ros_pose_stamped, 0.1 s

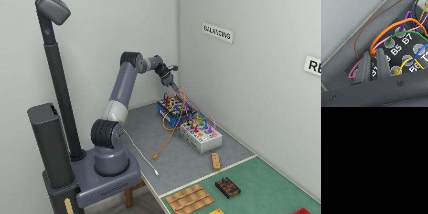R 629 346 184, 47 -29 -84, -53 -85 0, 11. Base. Camera -210 -995 966, 41 77 -49, 87 -49 -4
pose: {position: {x: 0.6292, y: 0.3456, z: 0.1838}, orientation: {x: 0.921, y: -0.264, z: 0.275, w: 0.078}}
gripper: {position: 0.0106}
base: {forward: 0.0000, left: 0.0000, turn_left: 0.000}

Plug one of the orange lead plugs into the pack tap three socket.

pose: {position: {x: 0.6300, y: 0.3448, z: 0.1555}, orientation: {x: 0.921, y: -0.260, z: 0.280, w: 0.079}}
gripper: {position: 0.0002}
base: {forward: 0.0001, left: 0.0000, turn_left: 0.000}
